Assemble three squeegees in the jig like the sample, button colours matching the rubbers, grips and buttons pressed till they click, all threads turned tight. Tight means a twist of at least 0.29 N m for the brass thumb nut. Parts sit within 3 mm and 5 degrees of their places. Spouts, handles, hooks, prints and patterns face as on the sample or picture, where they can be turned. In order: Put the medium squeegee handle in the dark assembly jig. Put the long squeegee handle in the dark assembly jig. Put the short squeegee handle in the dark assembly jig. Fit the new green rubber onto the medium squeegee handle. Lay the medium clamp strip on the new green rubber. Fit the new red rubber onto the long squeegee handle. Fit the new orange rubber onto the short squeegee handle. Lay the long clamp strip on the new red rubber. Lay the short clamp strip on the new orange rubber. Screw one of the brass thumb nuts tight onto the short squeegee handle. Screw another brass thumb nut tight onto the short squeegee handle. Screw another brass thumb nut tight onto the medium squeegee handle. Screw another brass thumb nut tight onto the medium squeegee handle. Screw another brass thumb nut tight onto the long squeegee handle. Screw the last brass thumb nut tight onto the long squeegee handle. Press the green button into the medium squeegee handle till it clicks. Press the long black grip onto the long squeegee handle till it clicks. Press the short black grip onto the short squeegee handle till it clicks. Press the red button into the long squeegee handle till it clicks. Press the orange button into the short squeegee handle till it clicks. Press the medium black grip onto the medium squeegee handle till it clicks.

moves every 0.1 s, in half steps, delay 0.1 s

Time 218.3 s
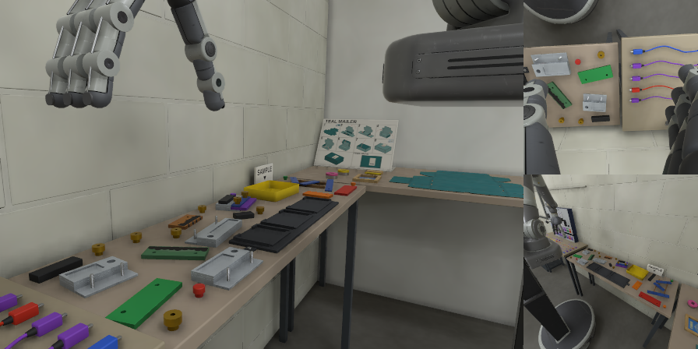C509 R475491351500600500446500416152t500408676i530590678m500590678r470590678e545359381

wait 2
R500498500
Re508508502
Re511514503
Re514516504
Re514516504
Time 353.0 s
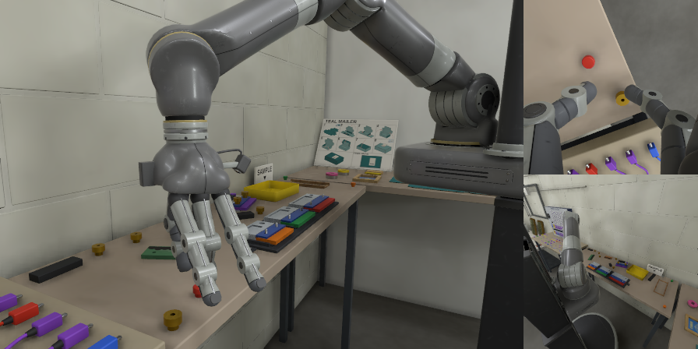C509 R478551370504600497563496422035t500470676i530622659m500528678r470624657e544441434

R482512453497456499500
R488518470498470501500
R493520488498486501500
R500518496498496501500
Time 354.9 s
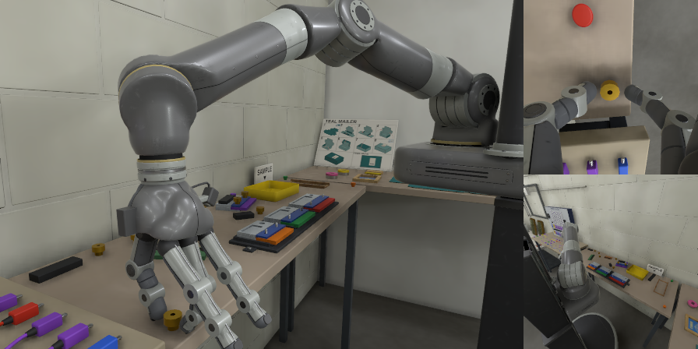C509 R475562360504600497584495446035t500470676i530622659m500528678r470624657e540459425

Rt500506500m500495500
Rt500506500i500503497m500495500
Rt500502499m500498499
Rt500504498i500501499m500495498r500496503
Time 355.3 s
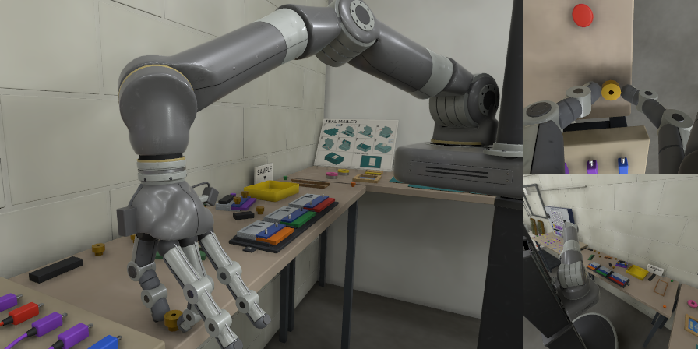C509 R475562360504600497584495446023t500476676i530621660m500522678r470624657e540459425

Ri500499501r500493506
Rt500504499i500498502m500495499r500492506
R500492500i500498501r500493506
R500480500i500498501r500493505
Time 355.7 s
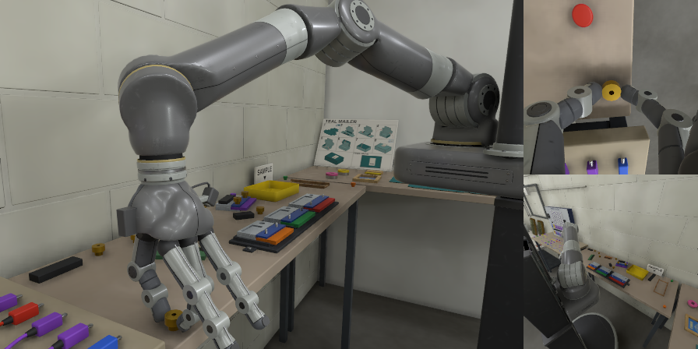C509 R475562360504600497584495446021t500477676i530619662m500522678r470618662e540459425

R503460505i500498501
R507440517500498500500t500503499i500494504
R516434539500494500500
R526446566500488500500
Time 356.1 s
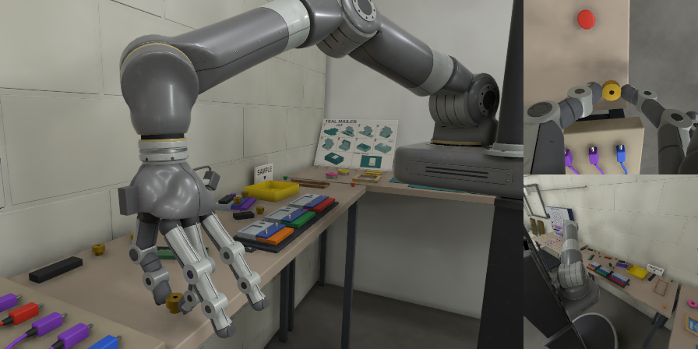C509 R475556361504600497584495446021t500478676i530616664m500522678r470612667e541453427

R535466589500484500500
R540484606502482499500
R544494613501480497500
R544498613501478497500
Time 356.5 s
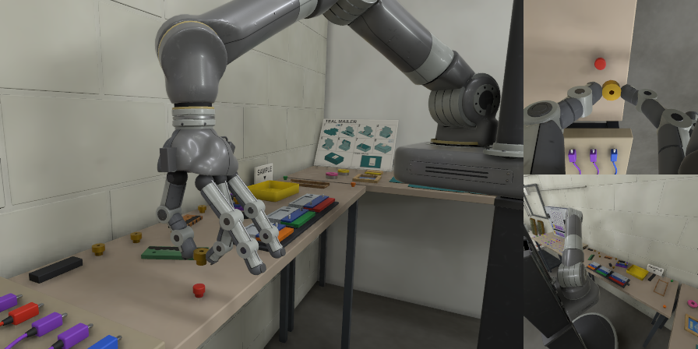C509 R482546380504600498590496456021t500478676i530611667m500522678r470611667e545435442

R545500615501478497500
R547500614501480497500e535446565
R546500612500480500500i500499501r500499501
R545498615502480499500
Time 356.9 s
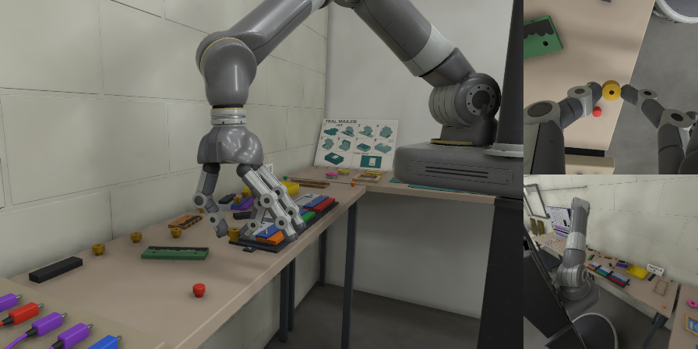C509 R493546405505600498596495471021t500478676i530611667m500522678r470611667e552421459

R543500611501480497500
R539502604501480497500
R534506587501484497500
R527512563502490499500
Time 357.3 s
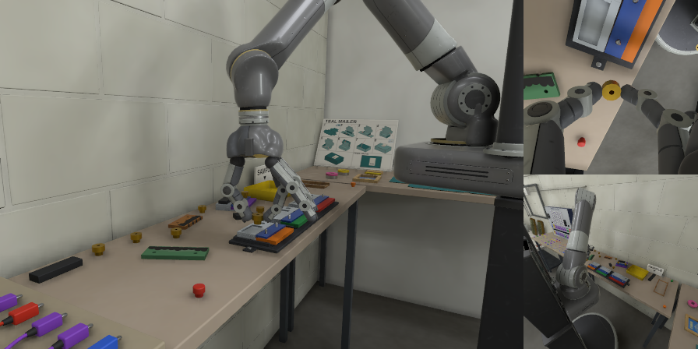C509 R502546429505600499599495487021t500478676i530611668m500522678r470611668e561413472

R515518538502494499500
R506522515
R501518502
hold
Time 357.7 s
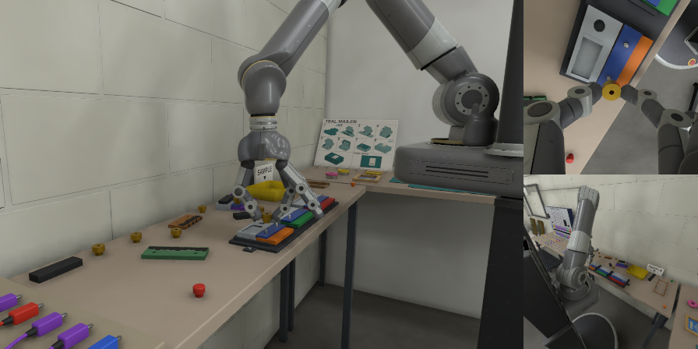C509 R506550439505600500600495492021t500478676i530611668m500522678r470610668e563412477

hold
hold
hold
R497502502
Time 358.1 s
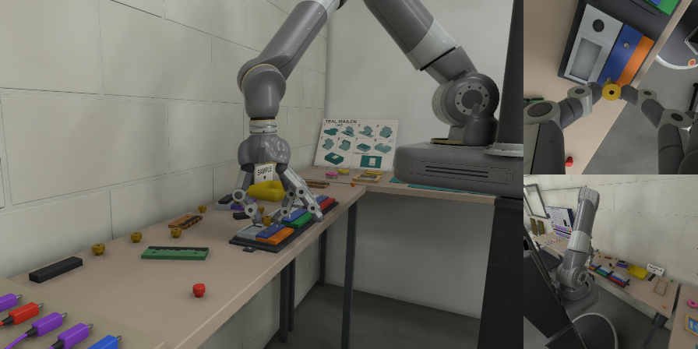C509 R506551439505600500600495492021t500478676i530610668m500522678r470610668e562413476

R496504505
R498506504
R498508501
R500508500
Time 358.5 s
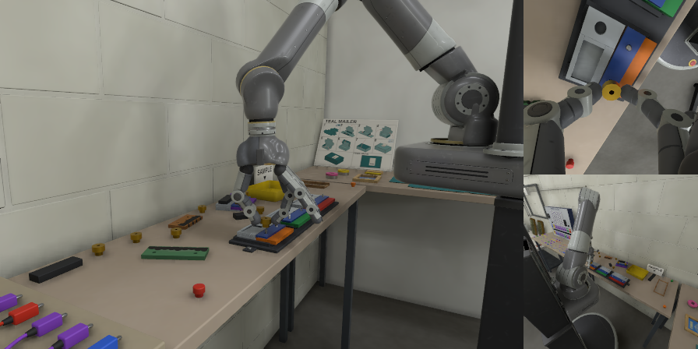C509 R506552439506600500600494492021t500478676i530610668m500522678r470610668e561413477

R500508500
R500508500
R500510500
hold
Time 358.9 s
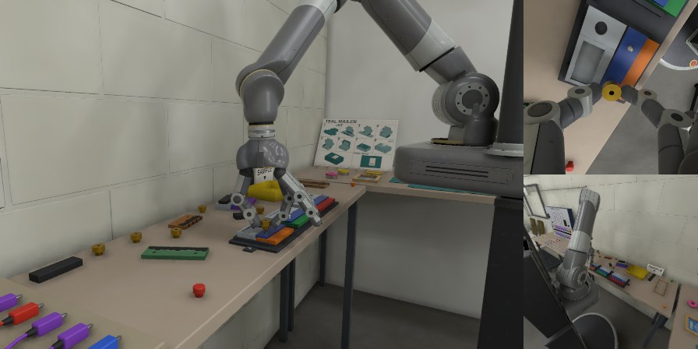C509 R505554439505600500600495492021t500478676i530610668m500522678r470610668e560414477

hold
hold
hold
hold
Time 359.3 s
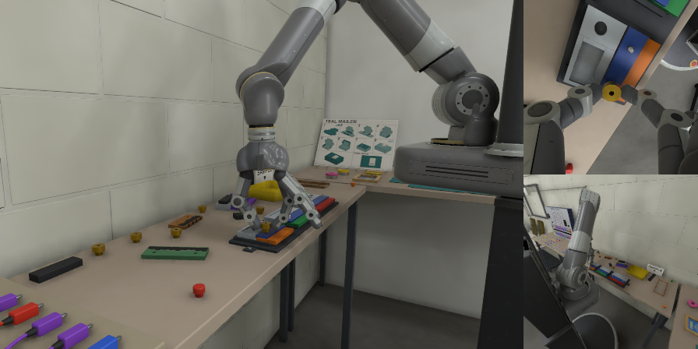C509 R506555439505600500600495492020t500478676i530610668m500522678r470610668e559415477

R500500500498522501500
R502500499498550501500
R502500499500580500500
R503500501502602499500e514488469
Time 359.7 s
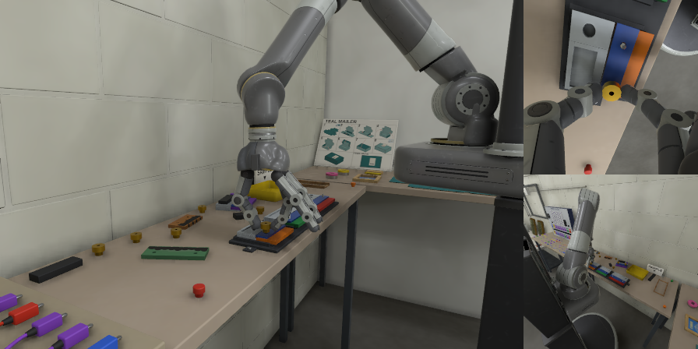C509 R506555439505600498594495466020t500478676i530610668m500522678r470610668e560414476

R503500501500612500500
R503498501500614500500t500502500m500494498
R503500501500612500500
R502500499500608500500
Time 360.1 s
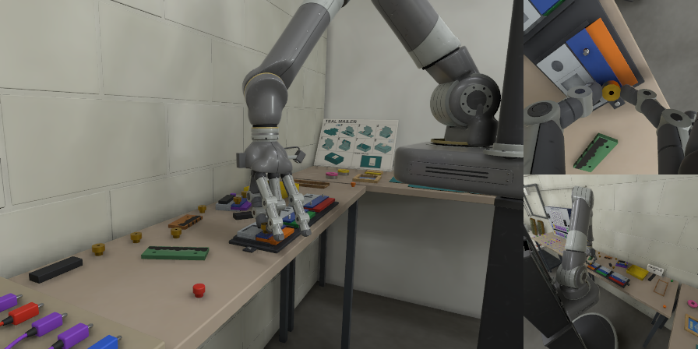C509 R506555439502600495536495407020t500478676i530610668m500521678r470610668e563411469

R502500499500608500500
R500500500500608500500e515490454
R500500500500608500500
R502500499500608500500
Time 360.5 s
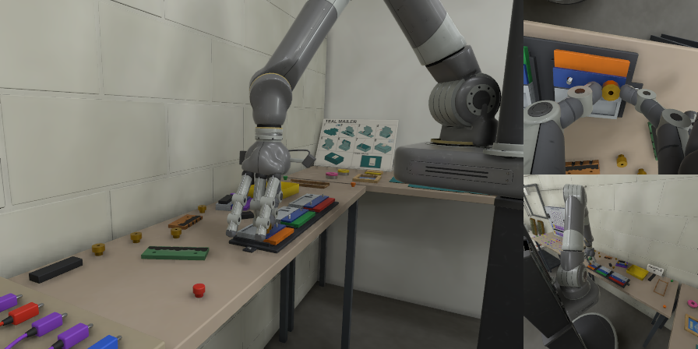C509 R506555439498600495455495411020t500477676i530610668m500520678r470610668e566409461

R502500499500608500500
R500500500500608500500
R500500500500608500500
R500500500500608500500
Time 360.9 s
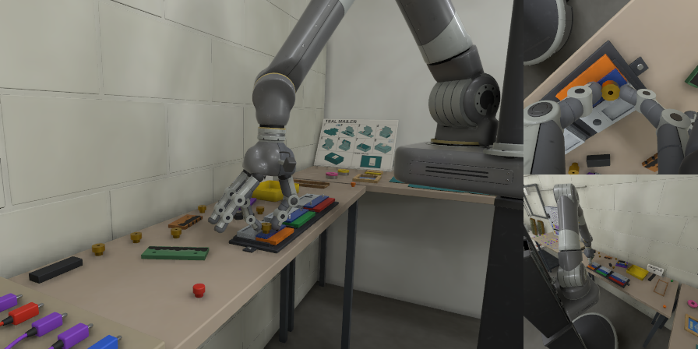C509 R506555439495600498404495474020t500477676i530610668m500520678r470610668e569408451

R500500500500610500500
R500500500503612501500e514512439
R500500500503612501500
R497500499500612500500
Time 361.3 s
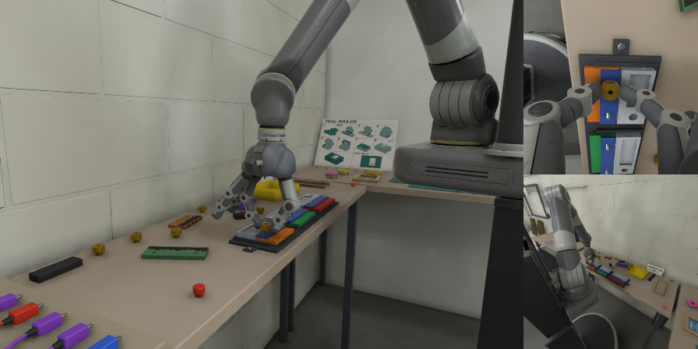C509 R506555439496600503417495556020t500477676i530610668m500520678r470610668e572410440

R498502501500614500500
R498500501501614502500m500497499e507524440
R497500499501614502500
R498502501500614500500
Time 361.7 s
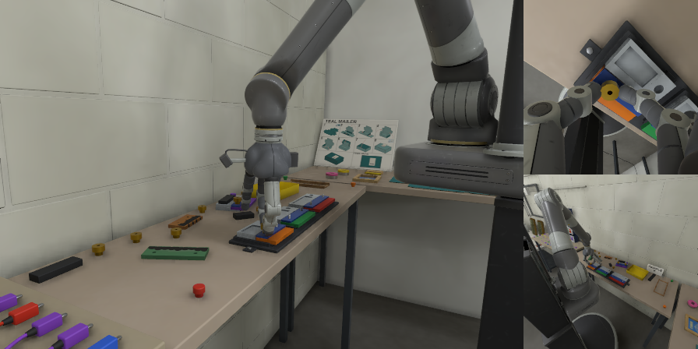C509 R506555439499600505490495599020t500477676i530610668m500520678r470610668e574414428

R499502503500612500500
R499500503502612499500
R500500500502614499500
R500502500500614500500
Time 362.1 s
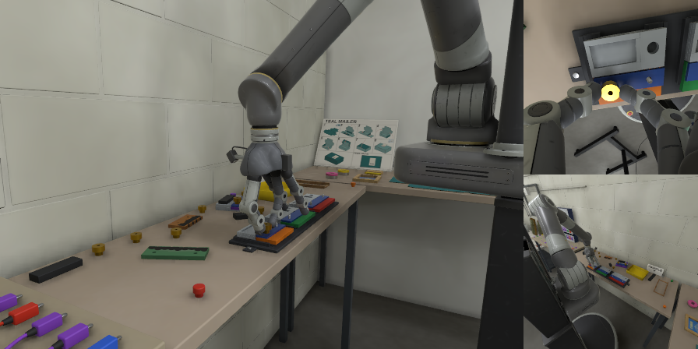C509 R506555439504600504570495571020t500477676i530610668m500520678r470610668e575420417

R501502502500612500500
R501502502500614500500
R501500502500600500500e506540458
R501500502500574500500
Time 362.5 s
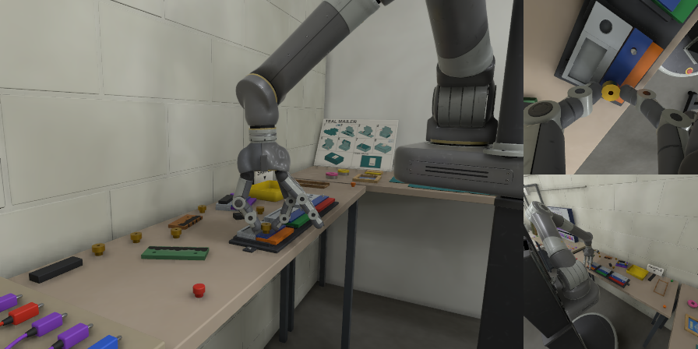C509 R506555439505600499600495492020t500477676i530610668m500520678r470610668e576428407

R501502502500546500500
hold
hold
R500500500500500500500
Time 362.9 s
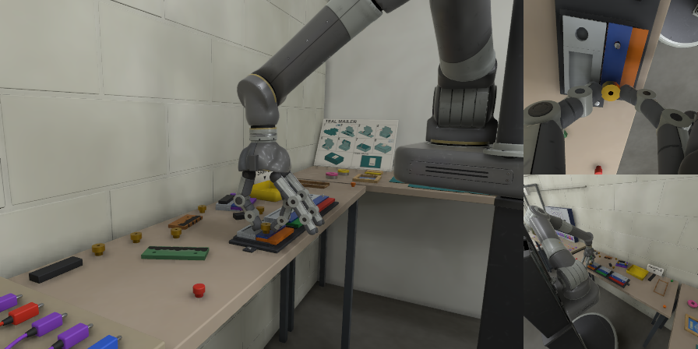C509 R506555439505600498593495464020t500477676i530610668m500520678r470610668e576433402

hold
hold
R501500502500494500500t500502499m500498499
R501500502500484500500t500500501m500499500
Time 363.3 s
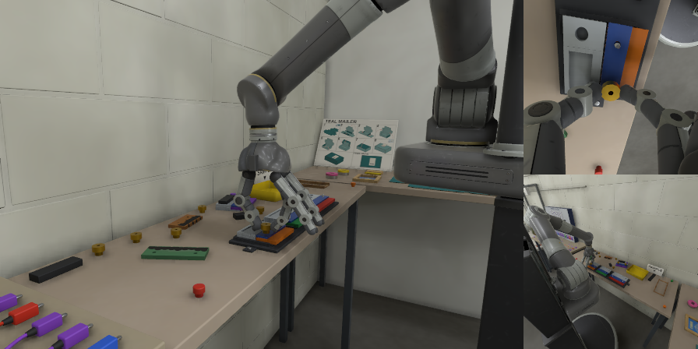C509 R506555439505600498593495464020t500477676i530610668m500520678r470610668e576433402

R500500500500464500500t500498500m500502500
R500500500500442500500t500497500m500503500
R500500500500418500500t500496500m500504500
R501500502500398500500t500494499i500504497m500505500r500504497
